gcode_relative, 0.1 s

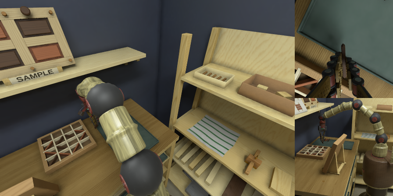R 641 -302 86, 1 -7 -100, -98 -21 1, 7. Base. Camera 20 111 771, 38 -71 -59, -88 -48 0

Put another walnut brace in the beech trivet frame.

G91 G1 X9.6 Y26.9 Z-0.1 A-0.4 B0.0 C1.9 S0.3
